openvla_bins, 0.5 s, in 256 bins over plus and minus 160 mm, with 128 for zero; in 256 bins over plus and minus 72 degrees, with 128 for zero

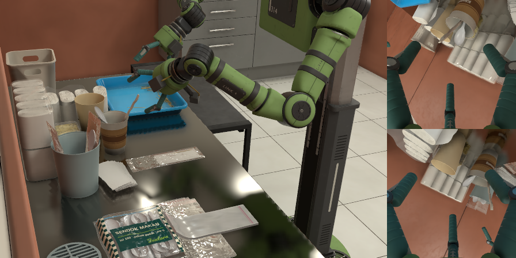R -163 -195 1616, -71 71 -1, 69 69 22, 102. L -134 -100 1406, -64 29 71, 12 95 -29, 96. Camera 772, 3 -89 -46

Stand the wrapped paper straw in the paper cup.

128 128 128 128 128 128 255 128 127 127 128 128 128 255
